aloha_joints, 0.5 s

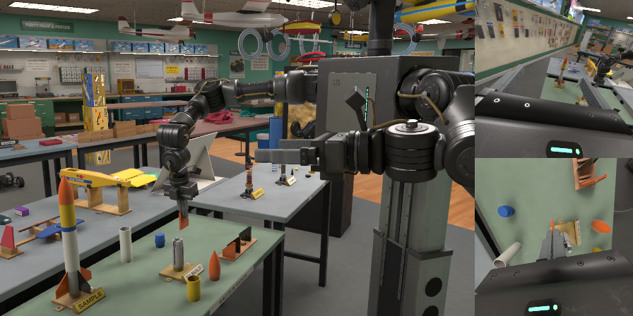R joints 86 37 -117 84 -70 0 92, 513 -371 182, -12 -12 -99, -71 70 0, 1. L joints 4 52 26 135 -51 0 -101, 482 313 537, 74 -67 -7, -67 -74 -4, 110. Torso joints 869. Base. Camera 747 910 668, -31 -93 -22, -95 32 0
[0.075, 0.906, 0.448, 2.358, -0.892, 0.008, -1.754, 1.00, 1.506, 0.643, -2.049, 1.466, -1.220, 0.005, 1.611, 0.01, 0.869, 0.000, 0.000, 0.000]

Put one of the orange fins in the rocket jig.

[0.074, 0.906, 0.450, 2.355, -0.892, 0.011, -1.756, 1.00, 1.492, 0.589, -2.033, 1.443, -1.236, 0.010, 1.654, 0.00, 0.869, 0.000, 0.000, 0.000]
